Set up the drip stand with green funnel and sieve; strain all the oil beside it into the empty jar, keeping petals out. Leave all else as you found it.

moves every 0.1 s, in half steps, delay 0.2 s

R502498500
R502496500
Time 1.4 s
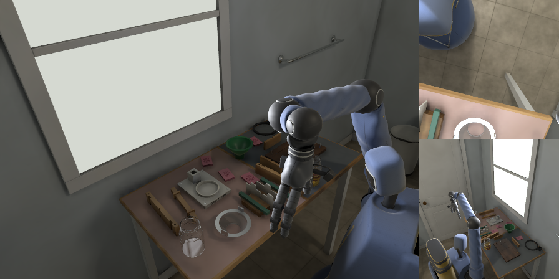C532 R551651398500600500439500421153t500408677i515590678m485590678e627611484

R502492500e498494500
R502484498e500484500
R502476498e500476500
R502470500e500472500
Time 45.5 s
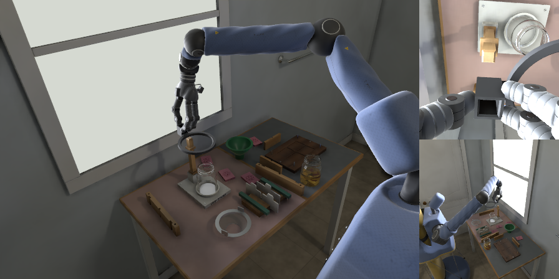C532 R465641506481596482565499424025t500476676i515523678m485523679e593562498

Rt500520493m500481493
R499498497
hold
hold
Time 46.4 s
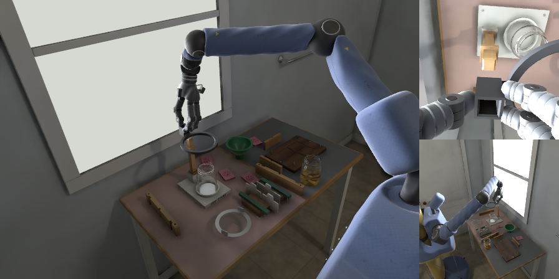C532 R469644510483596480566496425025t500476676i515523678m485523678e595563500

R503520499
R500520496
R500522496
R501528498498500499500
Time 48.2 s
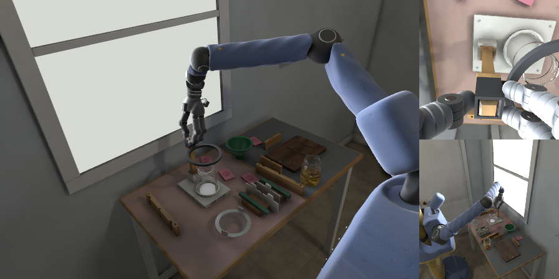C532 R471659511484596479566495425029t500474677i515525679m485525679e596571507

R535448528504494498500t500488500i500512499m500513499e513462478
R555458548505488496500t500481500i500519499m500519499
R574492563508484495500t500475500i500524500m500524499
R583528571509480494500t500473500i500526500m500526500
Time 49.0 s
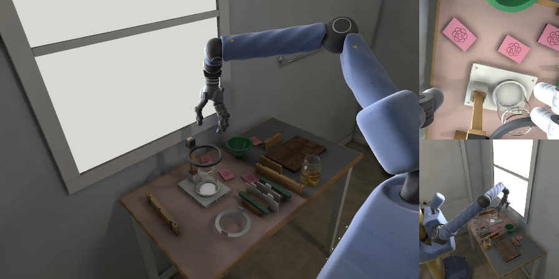C532 R497659534492599485580498440117t500429677i515568679m485568679e609562506

R587546569513478494500t500491500i500513499e537510520
R582554566513478494500t500496499e540530534
R572570558512478496500t500497499m500501500e535538538
R559578545512480496500t500498499i500501500e534552544
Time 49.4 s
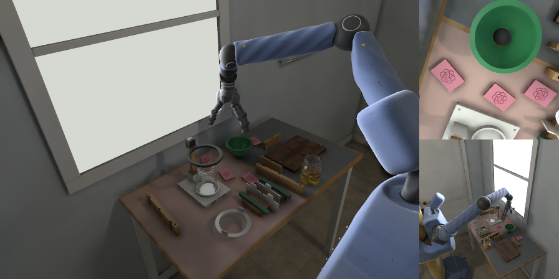C532 R516670550497600494589499455153t500410677i515589678m485591678e620564510

R537566527509484496500e521548539
R519546514507490497500e509532524
R506520501505494499500
R502504497
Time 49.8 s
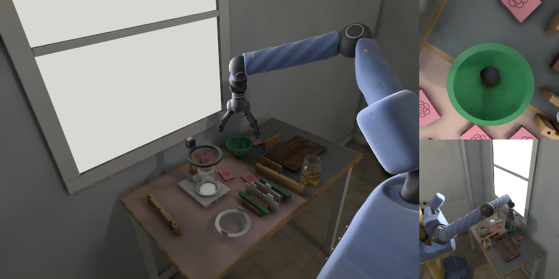C532 R526685558500600500594500467153t500408676i515590678m485591678e626572517

R499496497
hold
hold
hold
hold
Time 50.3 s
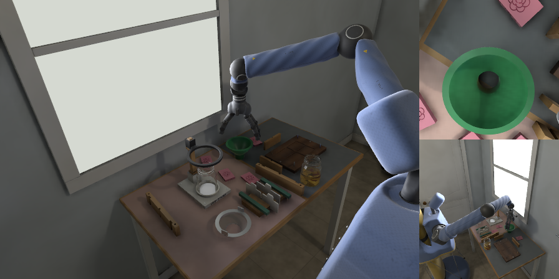C532 R526685558500600501594500467153t500408676i515590678m485591678e626572517

hold
R498496496
hold
R499496497
hold
R500506493t500503501i500499501m500498501
R498522487t500506502i500496501m500496501
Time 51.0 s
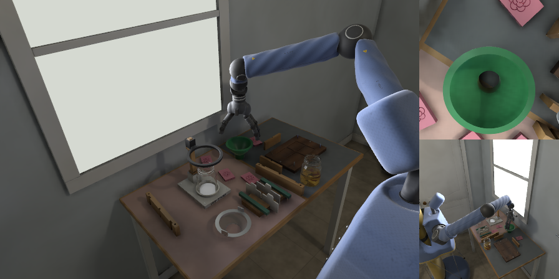C532 R526685558500600501594500467153t500408676i515590678m485591678e626572517

R498534487t500502501i500499501m500499501
R499540490498500499500t500503501i500497501m500497501
R499536495t500498499i500501499m500500499
R499528497t500501500i500499500m500499500
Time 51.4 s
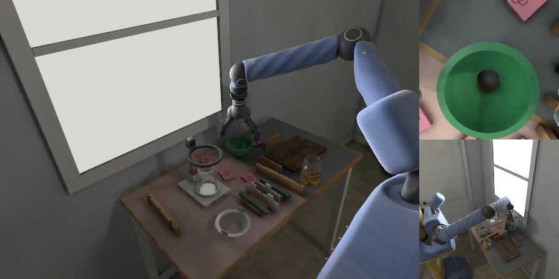C532 R525694556501600500594499467153t500412678i515588679m485588679e625576520

R500516496t500504502i500498501m500498501
Rt500498499i500501499m500501499
Rm500501499
Rt500496498
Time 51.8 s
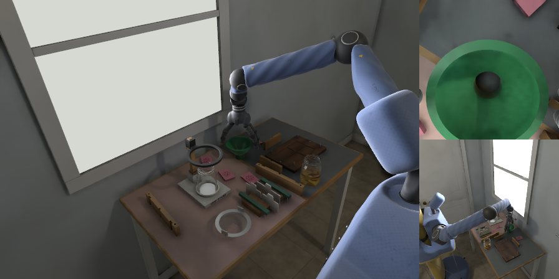C532 R525697556501600500594499467151t500414679i515587680m485587679e625578521

hold
Rt500505500i500496500m500495500
Ri500495500m500495500
Rt500505500m500495500
Rt500503500i500496500m500496500
Rt500503500i500496500m500496500
Rt500503500i500496500m500496500
Rt500503500i500496500m500496500
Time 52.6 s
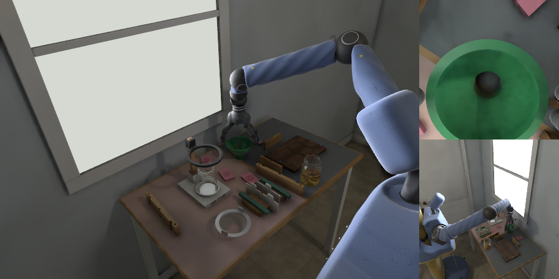C532 R525697556500600500594499467138t500419677i515579679m485578678e625578521

Rt500503500i500496500m500496500
Rt500503500i500496500m500496500
Rt500503500i500496500m500496500
Rt500498500i500496500m500501500
hold
Rt500503501i500501500m500498500
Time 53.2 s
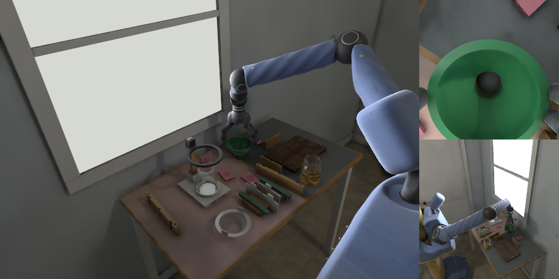C532 R525697556500600500594499467132t500420677i515574678m485575678e625578521

Rt500508501i500498500m500495500
Ri500497501m500494501
Rt500507501i500494501m500494501
Ri500493501
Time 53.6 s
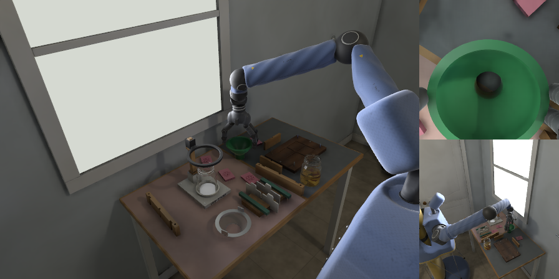C532 R525697556500600500594499467130t500422677i515574678m485574678e625578521

hold
Ri500494501m500494501
R501482498
R501458498
R495426492502498501500e499466478
R490398485500496500500e495452466
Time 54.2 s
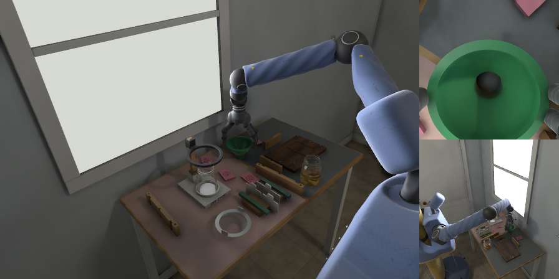C532 R526695556501600500594499467130t500422677i515573678m485574678e626576520

R482386468500494500500e489446461
R470392449500490500500
R462400435501488498500
R456408426501486498500
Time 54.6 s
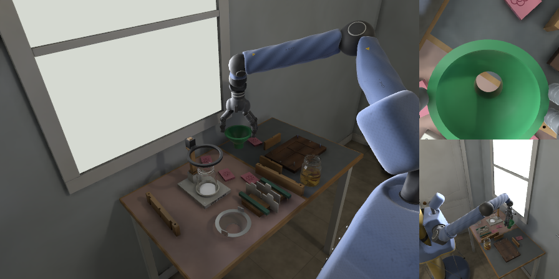C532 R522671550499600500596501472130t500422677i515573678m485574678e625564511

R453412423500486500500
R453414420500488500500
R451422414502488501500e463458449
R444434407502486501500e460460446
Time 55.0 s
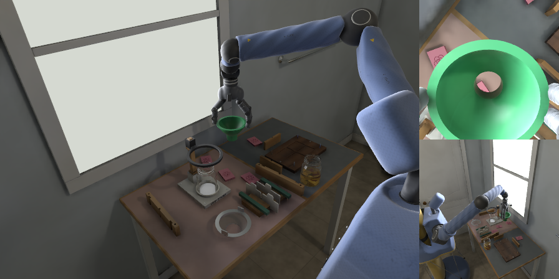C532 R513654536499600501598501481130t500422677i515573678m485574678e619553501

R441452401500486500500e455456435
R438470397500486500500e453466443
R438484394500486500500e454484460
R438496394499488502500e453496474
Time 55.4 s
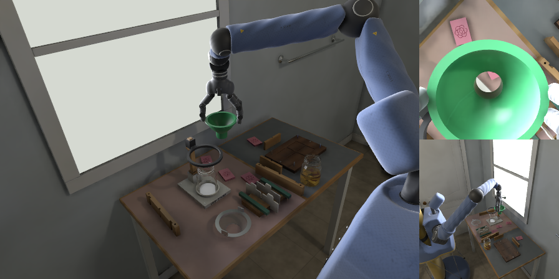C532 R501641516499600502600501491130t500422677i515573678m485574678e610543487

R446500409499490502500
R460500431499492502500
R477500458499494502500
R493498481
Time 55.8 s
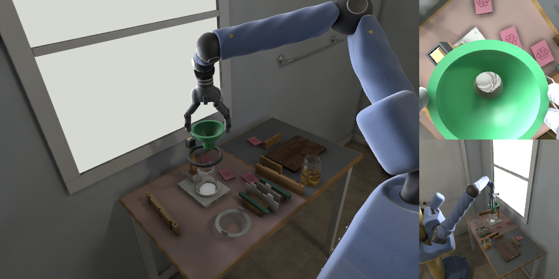C532 R488641495499600503600501500130t500422677i515573678m485574678e601542481

R499498495
hold
hold
R498518496
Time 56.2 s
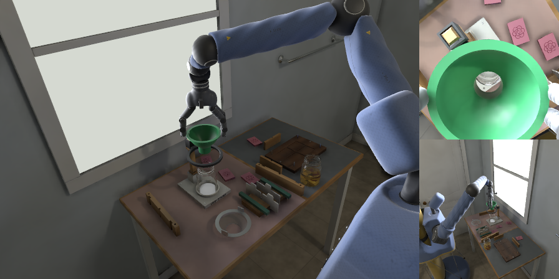C532 R486641492498600502600502501130t500422677i515573678m485574678e600542481

R498538496502500501500
R498552499
R499556497
R500556496
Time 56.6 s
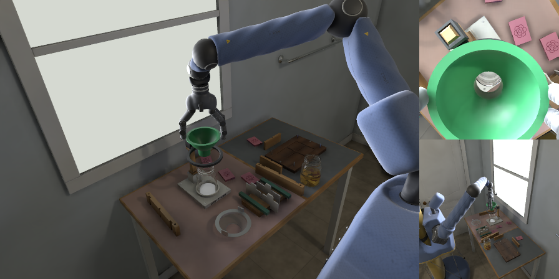C532 R486648492498600503600502501130t500422677i515573678m485574678e599546485

R500550496
R499536497
R499526497
R499516497
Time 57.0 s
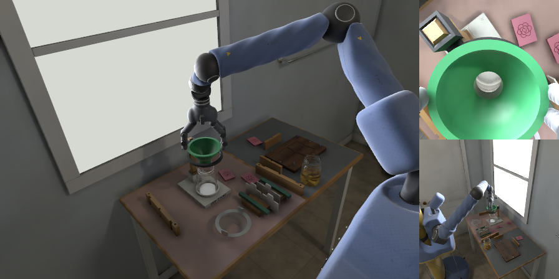C532 R486660492498600503600502501130t500422677i515573678m485574678e598551490

R499512497
R499506497
hold
hold
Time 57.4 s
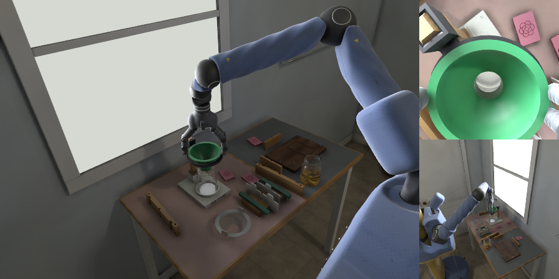C532 R486663492498600503600502501130t500422677i515573678m485574678e597553491

Rt500505501i500496501m500496501
R499496497t500502500i500499500m500499500
R499494497t500499500i500501500m500501500
R499490497t500498500i500502500m500502500
R500470496t500497500i500503500m500503500e499484483
R505450489501498498500t500496500i500504500m500504500e505474473
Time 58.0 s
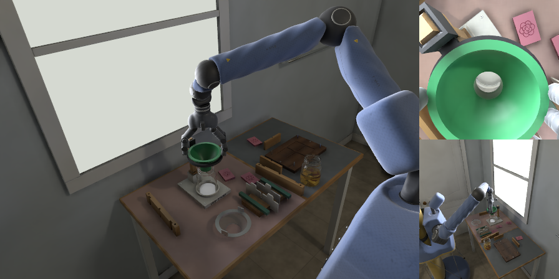C532 R486662492498600503600502501132t500420677i515574678m485575678e598552491

R517450457501484498500t500490500i500512500m500512500e517472475
R529470424500468500500t500494501i500509501m500509501e526474483
R540506403498458499500i500508500m500507500e526482495
R545538391498452499500t500497500i500505500m500504500
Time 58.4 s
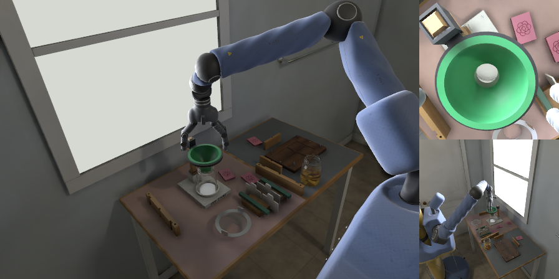C532 R489654486498600503599502510149t500412677i515584678m485584678e602545486

R546554390499450497500
R544558389498450496500
R541570394497448498500e489512507
R538582406497446498500
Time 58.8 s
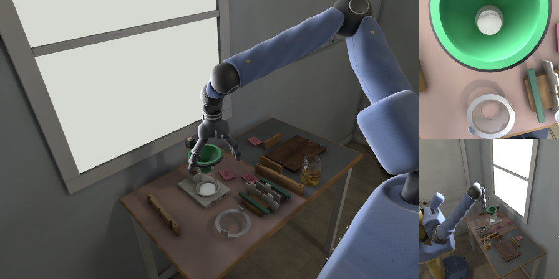C532 R500664460498600502587500549153t500408677i515591678m485590678e604544486

R532594424498446496500
R524602442498450496500
R513586463498462499500
R506558478498476499500e470524510
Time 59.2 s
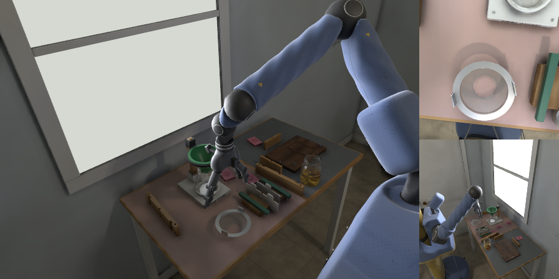C532 R507684443500600501561499579153t500408677i515591678m485590678e596549487

R505528489498488499500
hold
hold
hold
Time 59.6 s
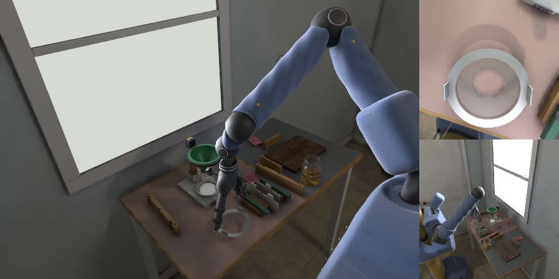C532 R508693441500600500551500586153t500408677i515591678m485590678e592552488

R506516494t500503500i500496500m500497500
R512534491t500503501i500497501m500498501
R510542492t500503500i500498500m500498500
R503542495t500502500m500499500
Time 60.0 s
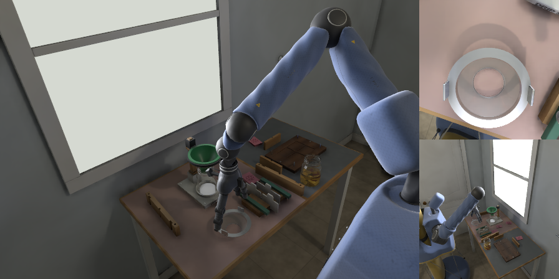C532 R509695440500600500552500586153t500410677i515588679m485588678e591554489

R500536496t500501499i500499499
R499524497t500501500i500499500m500499500e490512505
R501512498t500499499i500500499m500500499
Rt500499500
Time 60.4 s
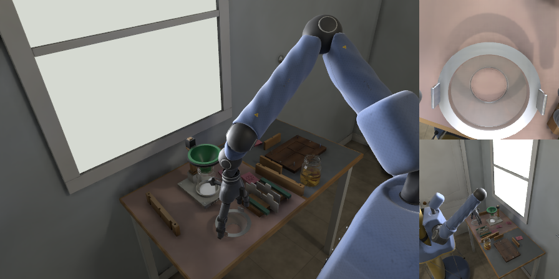C532 R510705440500600500552500586152t500412677i515587679m485587679e587559491

hold
hold
Rt500504500i500496500m500495500
Rt500505500i500495500
Ri500495500m500495500
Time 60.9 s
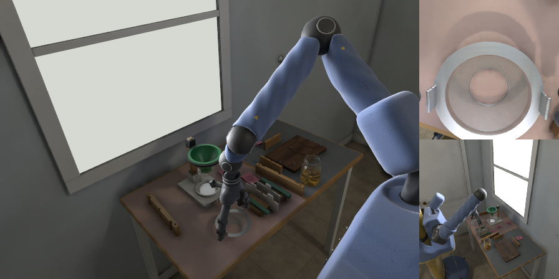C532 R510705440500600500552500586151t500412677i515586678m485586678e586559491

Rt500503500i500495500m500495500
Rt500503500i500495500m500495500
Rt500503500i500495500m500495500
Rt500503500i500495500m500495500
Rt500503500i500495500m500495500
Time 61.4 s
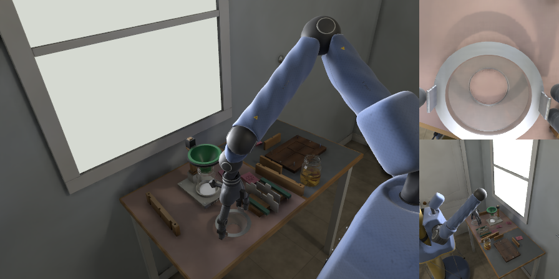C532 R510705440500600500552500586133t500420677i515575678m485575678e586559491

Rt500503500i500495500m500495500
Ri500495500m500499500
Rt500500499i500499500
Rt500505501i500498501m500497501
Rt500509502i500495501m500493501
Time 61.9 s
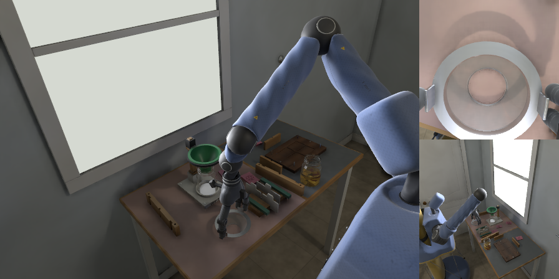C532 R510705440500600500552500586130t500420676i515572678m485573678e586559491

Rt500512502i500492501m500491501
Ri500492501m500491501
R499498497t500512502i500490501m500490501
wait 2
R499472497i500491501m500490501
R498440499
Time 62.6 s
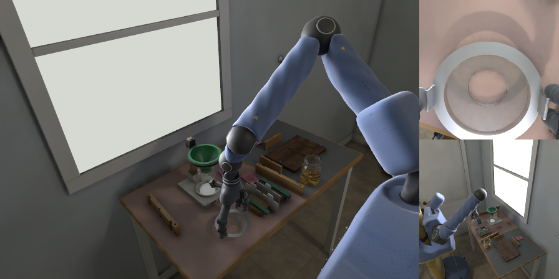C532 R510705440500600500552500586127t500422677i515571678m485572678e586559491

R497408505502496501500
R493388515502492501500e559444475
R485384528500488500500e560444471
R477386542500482500500
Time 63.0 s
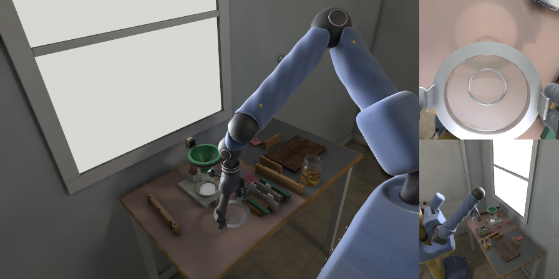C532 R509687441499600501549500587127t500422677i515571678m485572678e597549487

R473390552503480499500
R473392556503480499500
R471400564503480499500e527462460
R464412574503478499500e512468458
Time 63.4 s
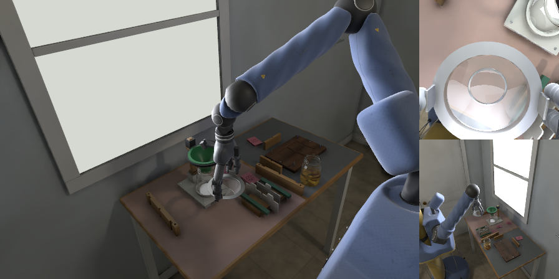C532 R504663453499600501536500593127t500422677i515571678m485572678e608539480

R458436589503478499500e493480470
R452460602504478500500e477494479
R451482608504478500500e464506490
R452496602503480502500e458514496
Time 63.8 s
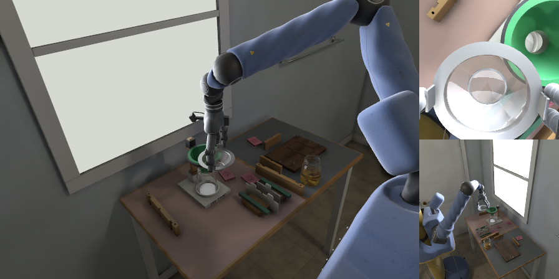C532 R495648472499600501520499598127t500422677i515571678m485572678e607534473

R460502581503486502500
R474502554503490502500
R487500525
hold
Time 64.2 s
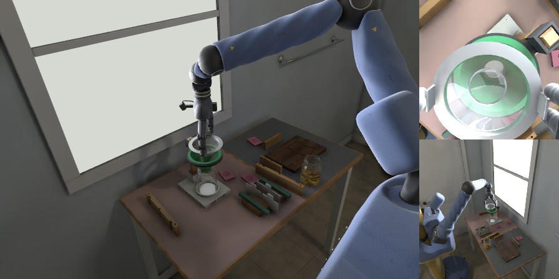C532 R486648492498600502507498600127t500422677i515571678m485572678e601537473

hold
R499498497
R499502497
R499516497501500498500
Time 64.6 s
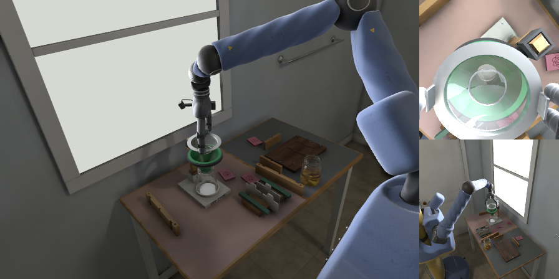C532 R486648492497600503507498600127t500422677i515571678m485572678e600537473

R499532497
R499540497
R499540497
R499530497
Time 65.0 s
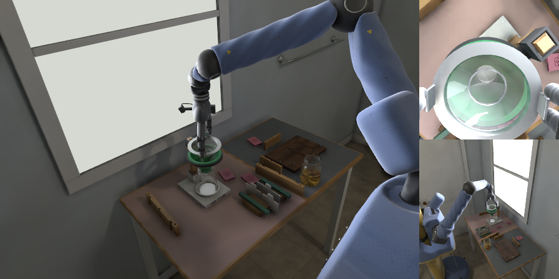C532 R486655492498600503507497600127t500422677i515571678m485572678e599539475

R499522497
R500518496
R500514496
R499506497
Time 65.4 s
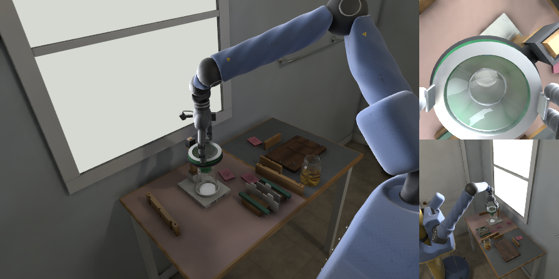C532 R486661492498600503507497600127t500422677i515571678m485572678e597542478

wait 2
R499498497t500506501i500496501m500495501
R499496497t500499500i500500501m500500501
Rt500498500i500502500m500502500
R499490497t500497500i500502500m500502500
R499470497t500497500i500504500m500503500
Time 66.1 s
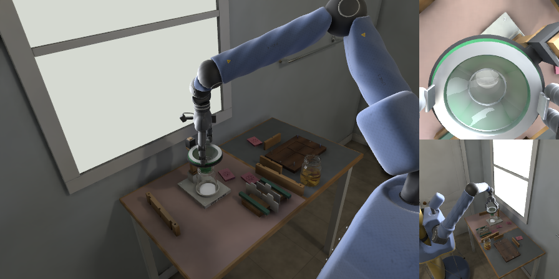C532 R486661492498600503507497600130t500420677i515573678m485573678e597542478

R507446497501502498500t500494500i500509500m500508500
R531430500500514496500i500511500m500511500
R558432505499528490500t500496500
R589464514495544485500i500504500
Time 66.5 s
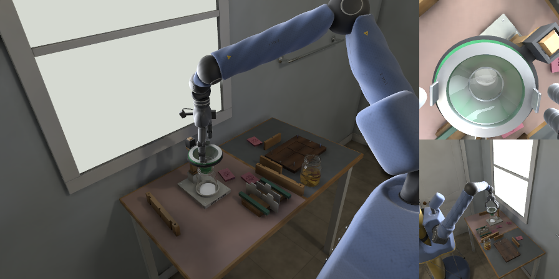C532 R487653492499600503509497600141t500415676i515579678m485579678e601538474

R613500522493556481500
R627520526489560479500
R628524524489562479500
R628522524486562480500e567520552
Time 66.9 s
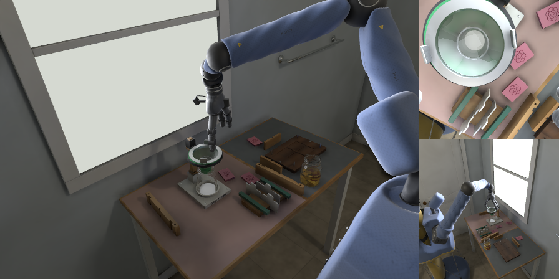C532 R509648496509600498543498590150t500413676i515586678m485585678e613536479

R628522524484560481500
R630522525483562482500
R628522524482562487500e614544567
R622520522481558489500e622542553
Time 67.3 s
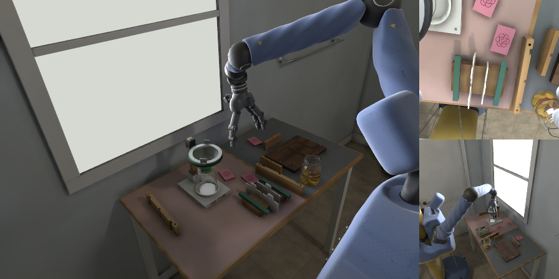C532 R537653501517597481579499562151t500413676i515586678m485585678e634542492

R614518520482552491500e624548547
R605518517483548494500e627558544
R599516518484546495500
R595516518483544497500
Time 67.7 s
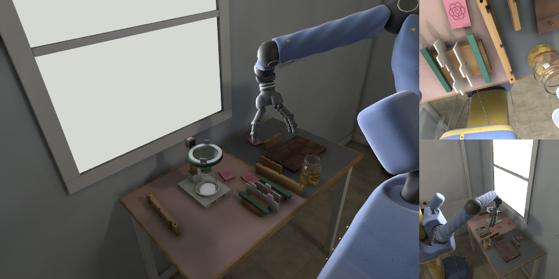C532 R565658507508591460598500520151t500413676i515586678m485585678e663553503

R588518513484540500500
R582518512487538502500
R577518512487538502500e627580502
R571524510486538503500e624588496
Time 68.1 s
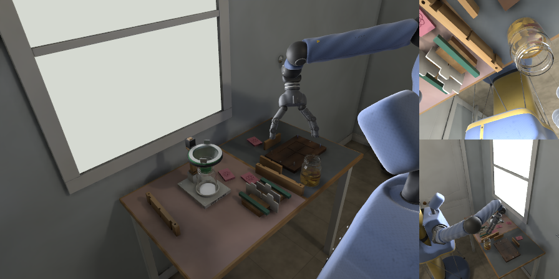C532 R585662510494586449599500488151t500413676i515586678m485585678e694570508

R565534509488536504500
R560538508488536504500
R558540509490536505500
R552544506490536505500
